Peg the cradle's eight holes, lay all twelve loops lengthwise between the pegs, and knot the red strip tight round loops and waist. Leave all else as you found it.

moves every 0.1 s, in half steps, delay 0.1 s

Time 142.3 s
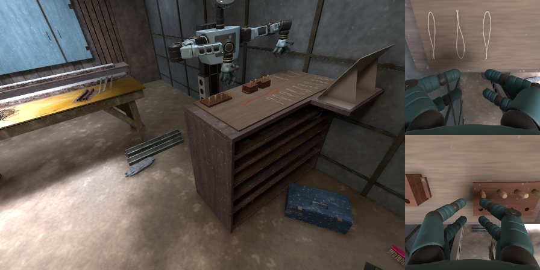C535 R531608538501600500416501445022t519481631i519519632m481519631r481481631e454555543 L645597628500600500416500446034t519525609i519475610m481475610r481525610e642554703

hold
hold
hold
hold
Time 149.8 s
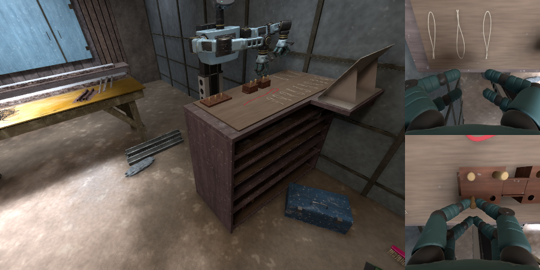C535 R597611585500600499416500446005t519490630i519511632m481506630r481496630e528554553 L645597628500600500416500446034t519525609i519475610m481475610r481525610e642555703

R497484501t500496500i500504500m500504500r500496500
R497470501t500492500i500508499m500510500r500489500
R494456501t500491501i500508499m500510500r500489500
R493452500t500496501i500504499r500491500
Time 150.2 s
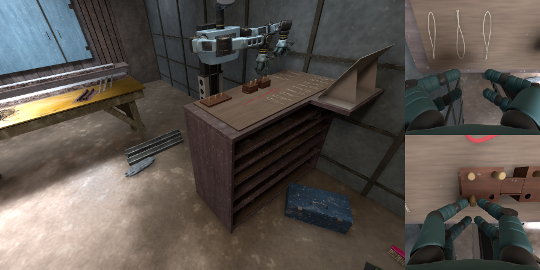C535 R598608585500600500416500446017t519484630i519517632m481513631r481488631e528553553 L645597628500600500416500446034t519525609i519475610m481475610r481525610e642555703

R485456493r500495500
R456472472
R424490449
R400502433
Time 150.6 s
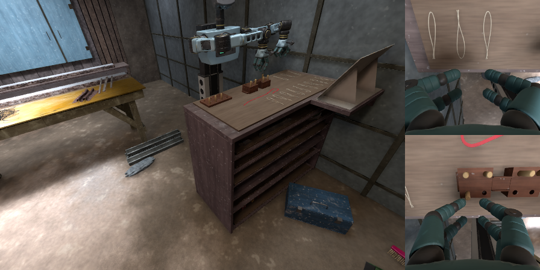C535 R594601582500600500416500446022t519481631i519519631m481518631r481482631e525550552 L645597628500600500416500446034t519525609i519475610m481475610r481525610e642555703

R390506427e392500442
R390508427m500501500
R392508428
R392508428t500499500
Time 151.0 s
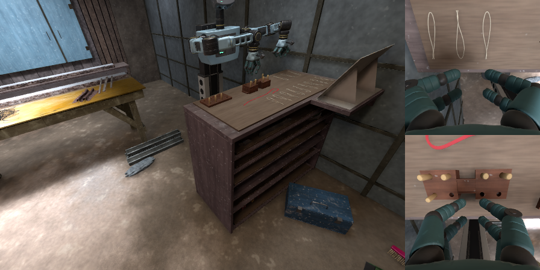C535 R576602570501600500416501446022t519481631i519519631m481519631r481481631e507550541 L645597628500600500416500446034t519525609i519475610m481475610r481525610e642555703

R390508427
R390508427
R390508427
R390506427
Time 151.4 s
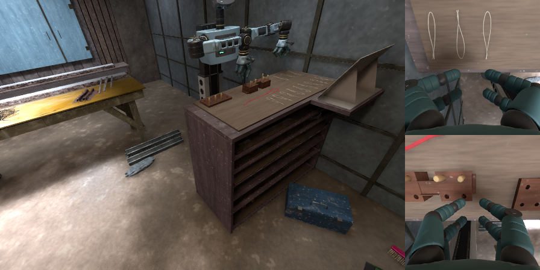C535 R557603557501600500416501446023t519481631i519519631m481519631r481481631e485552537 L645597628500600500416500446034t519525609i519475610m481475610r481525610e642555703

R391506425
R391506425
R393508426
R393510429
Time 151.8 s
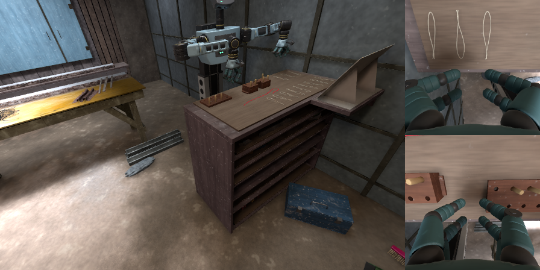C535 R539604544501600500416501446023t519481631i519519631m481519631r481481631e464554539 L645597628500600500416500446034t519525609i519475610m481475610r481525610e642555703

R398514432
R409522442
R423528453
R450522470
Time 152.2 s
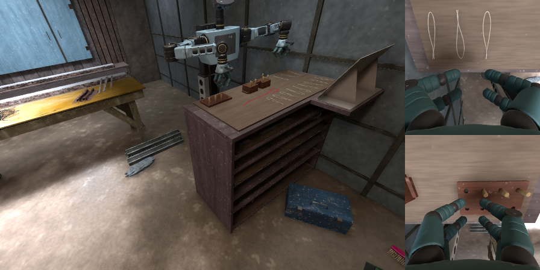C535 R522607532501600500416501446023t519481631i519519631m481519631r481481631e448556546 L645597628500600500416500446034t519525609i519475610m481475610r481525610e642555703

R474512485
hold
hold
hold
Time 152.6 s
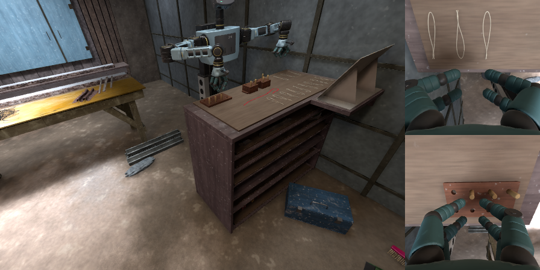C535 R517610529500600500416500446023t519481631i519519631m481519631r481481631e443556549 L645597628500600500416500446034t519525609i519475610m481475610r481525610e642555703

hold
hold
R501498503
hold
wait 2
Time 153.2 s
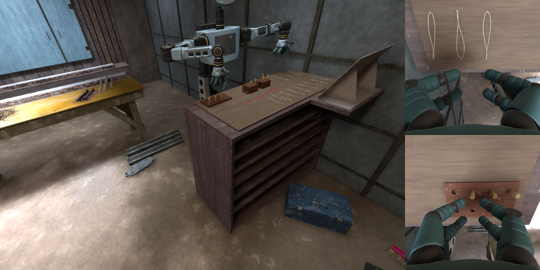C535 R517609529500600500416500446023t519481631i519519631m481519631r481481631e443556549 L645597628500600500416500446034t519525609i519475610m481475610r481525610e642555703

hold
R499514502
R499530502e499502497
R499542502e501504498
R499542502e501504498
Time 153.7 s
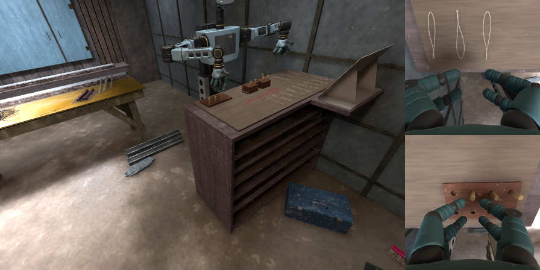C535 R518613529500600500416500446023t519481631i519519631m481519631r481481631e443557549 L645597628500600500416500446034t519525609i519475610m481475610r481525610e642555703

R499530502
hold
hold
Rt500505500i500495500m500496500r500504500
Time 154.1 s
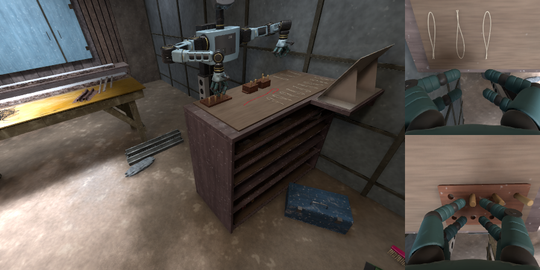C535 R518617529500600500416500446023t519481631i519519631m481519631r481481631e444557549 L645597628500600500416500446034t519525609i519475610m481475610r481525610e642555703

hold
Rt500505500i500495500m500496500r500504500
Rt500505500i500495500m500496500r500504500
Rt500505500i500495500m500496500r500504500
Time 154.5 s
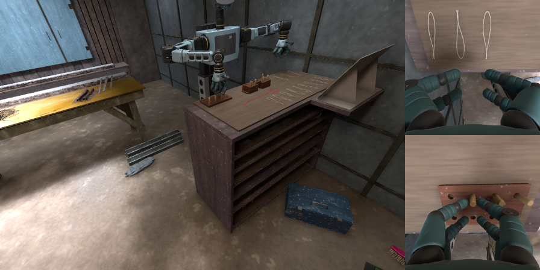C535 R518617529500600500416500446013t519486631i519515631m481515631r481485631e444557549 L645597628500600500416500446034t519525609i519475610m481475610r481525610e642555703

Rt500505500i500495500m500496500r500504500
Rt500499500i500500499m500496500r500504500
Ri500500499m500496500r500504500
Rm500496500r500504500
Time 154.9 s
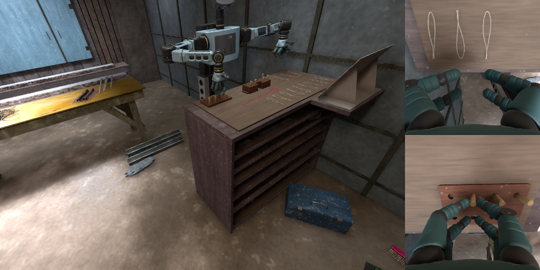C535 R518617530500600500416500446010t519488631i519513631m481511631r481490631e444557549 L645597628500600500416500446034t519525609i519475610m481475610r481525610e642555703

Rm500496500r500504500
Rm500496500r500504500
Rt500501500m500499500r500501500
Rt500505498i500493498m500494497r500506497
Rt500510496i500487495m500488494r500512494
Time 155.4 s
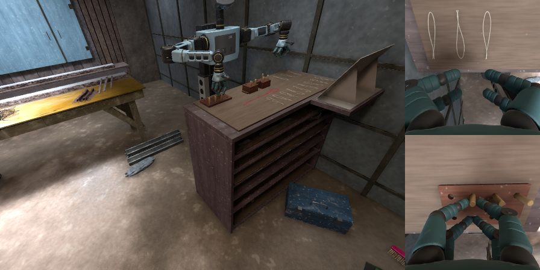C535 R518617529500600500416500446010t519487631i519513631m481507631r481493631e444557549 L645597628500600500416500446034t519525609i519475610m481475610r481525610e642555703

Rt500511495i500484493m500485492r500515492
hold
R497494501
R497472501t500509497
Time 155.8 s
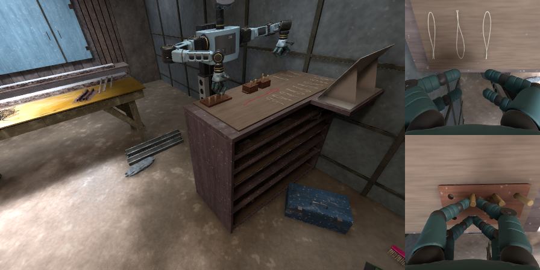C535 R518617529500600500416500446006t519490630i519512631m481506630r481495630e444557549 L645597628500600500416500446034t519525609i519475610m481475610r481525610e642555703

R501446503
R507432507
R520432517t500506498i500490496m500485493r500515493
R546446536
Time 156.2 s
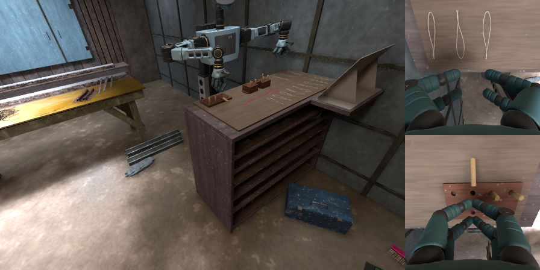C535 R518610530500600500416500446000t519494629i519506628m481506630r481495630e444556549 L645597628500600500416500446034t519525609i519475610m481475610r481525610e642555703

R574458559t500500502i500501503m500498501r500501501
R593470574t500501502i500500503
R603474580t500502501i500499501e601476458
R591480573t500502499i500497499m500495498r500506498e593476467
